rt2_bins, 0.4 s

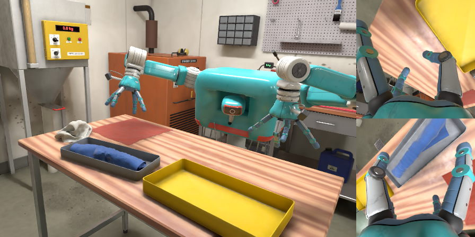R 573 -228 192, 39 8 -92, -90 -18 -40, 126, tips 0 -71 123, 90 0 113, 0 71 123, -91 0 113. L 460 343 180, -1 0 -100, 100 0 -1, 43, tips 0 28 123, 96 0 108, 0 -28 123, -96 0 109. Base. Camera 1229 542 450, -76 -58 -28, -62 79 4

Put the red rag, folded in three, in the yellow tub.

0 129 128 127 130 131 118 7 128 132 129 130 128 127 128 122 130 126 128 127 127 121 127 128 128 132 168 128 128 128 128 128 128 128 128 128 128 128 128 128 128 128
